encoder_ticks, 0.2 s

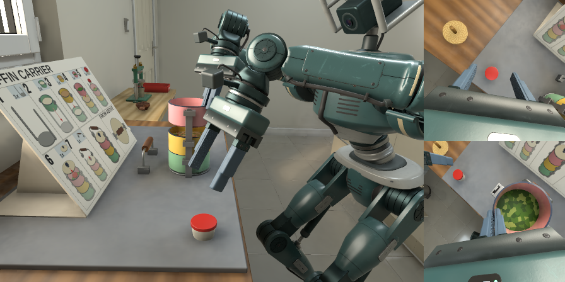R joints 103 21 -79 93 -95 82 39, 514 7 191, 39 27 -88, 56 -83 -1, 4. L joints 104 45 -92 90 -104 79 53, 601 244 137, 49 5 -87, 11 -99 0, 75. Torso joints 250. Base. Camera 754 647 349, -35 -87 -34, -93 36 4
3218,2291,1147,3109,972,2984,2497,4,3226,2557,996,3076,869,2943,2651,75,250,0,0,2048

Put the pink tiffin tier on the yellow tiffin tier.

3199,2299,1135,3127,952,2967,2506,0,3226,2558,996,3076,869,2943,2651,75,250,0,0,2048
